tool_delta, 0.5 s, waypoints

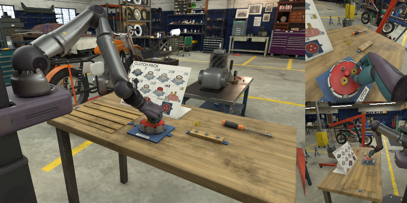R 9 428 909, 6 91 42, 99 0 -13, 6, tips 15 32 124, 15 61 125, 7 45 62, -10 43 56, -22 42 51. Base. Camera 489, 0 34 94, 100 0 0

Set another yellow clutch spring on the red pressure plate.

R500500500500500500509t500494500i500506500m500500500r500500500l501500501 B500500500
